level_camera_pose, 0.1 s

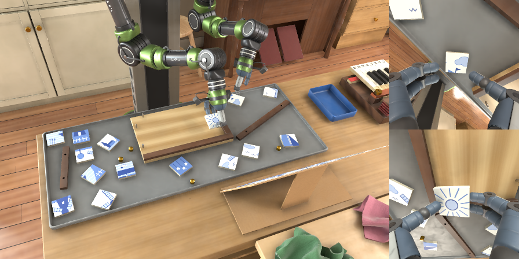R 109 872 852, 0 100 0, -34 0 94, 46, tips 0 -31 129, 12 32 131, -12 32 131. L 223 872 1040, 0 100 0, -40 0 -91, 50, tips 0 34 131, 12 -33 132, -12 -33 132. Base. Camera 1704, 3 73 68, 100 -4 0
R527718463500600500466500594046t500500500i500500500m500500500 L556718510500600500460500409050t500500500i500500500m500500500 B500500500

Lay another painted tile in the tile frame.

R527721463499600500460500592031t500512495i500492498m500492498 L555723509500600500461500408050
